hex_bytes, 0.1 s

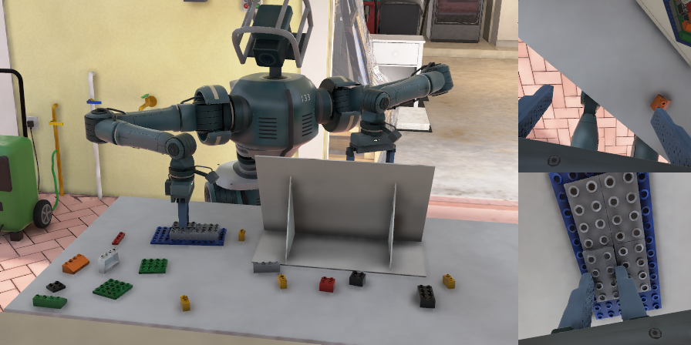R -198 695 1600, 0 100 0, -4 0 -100, 25. L 309 597 1700, -1 100 0, -93 -1 -36, 110. Base. Camera 737, 0 33 94, 100 -1 0

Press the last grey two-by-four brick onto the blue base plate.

800800800800800800FFF800800800800800800000800800800
